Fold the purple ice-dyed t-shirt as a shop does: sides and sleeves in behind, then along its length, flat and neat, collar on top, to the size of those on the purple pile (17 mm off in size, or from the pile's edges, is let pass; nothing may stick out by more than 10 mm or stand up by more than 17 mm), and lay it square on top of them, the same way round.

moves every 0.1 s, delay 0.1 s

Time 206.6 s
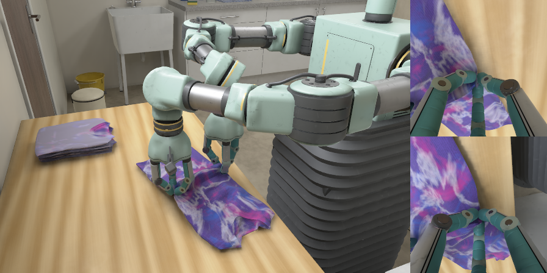C529 R510613419500600500592500461003t500491646i505504648m489507646e495549487 L481614396500600500420500440003t500505647i510493647m491493647e544550365

R501476501 L501476501
R501476501 L501476501
R501475501 L501475500
R501475500 L501475501
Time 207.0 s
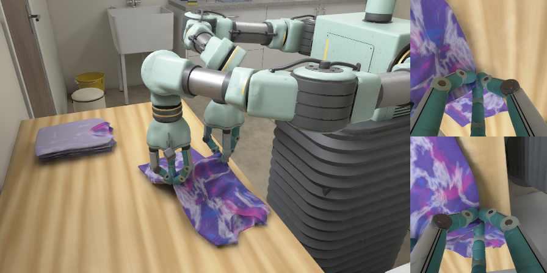C529 R510606419500600500592500461003t500491646i505504648m489507646e496543488 L481606396500600500420500440003t500505647i510493647m491493647e544545365

R501475500 L501475500
R501477501 L501477501
R501484501 L502484500
L502491501
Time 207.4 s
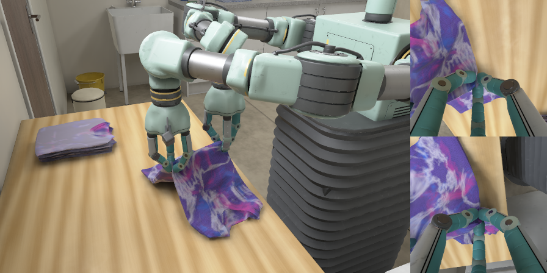C529 R510597419500600500592500461003t500491646i505504648m489507646e497538488 L481598396500600500420500440003t500505647i510493647m491493647e545540366

hold
hold
hold
hold
L501499501
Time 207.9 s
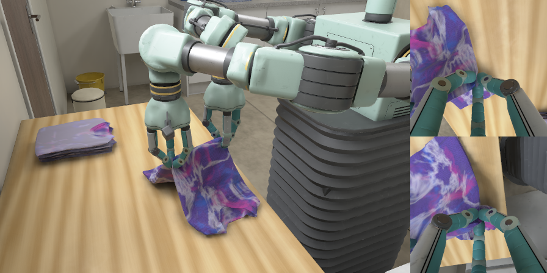C529 R510596419500600500592500461003t500491646i505504648m489507646e497536488 L481596396500600500420500440003t500505647i510493647m491493647e545538366

hold
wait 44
R501489500 L501489500
R502479500 L501480501
R502470500 L501471501
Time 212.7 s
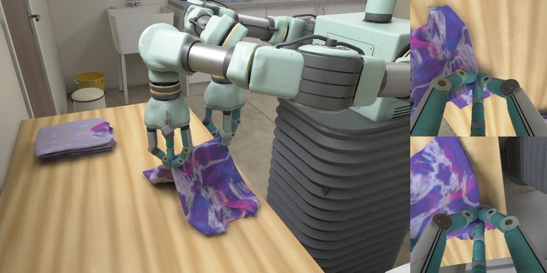C529 R510594419500600500592500461003t500491646i505504648m489507646e497536488 L481594396500600500420500440003t500505647i510493647m491493647e545538366

R502470501 L502470501
R501470501501500500500 L502470500
R501471501 L501471500
R501471500 L501472501
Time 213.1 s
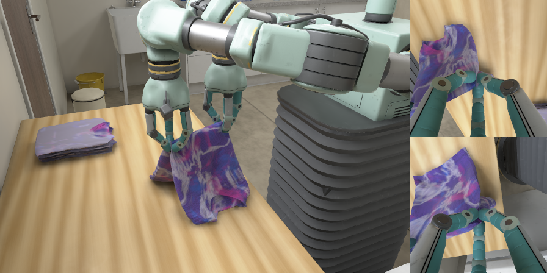C529 R510584419500600500592500461003t500491646i505504648m489507646e499529488 L481584396500600500420500440003t500505647i510493647m491493647e545532368

R501473501 L501472501
R501474501 L502474501
R501475501 L502475501
R501477500 L501477501
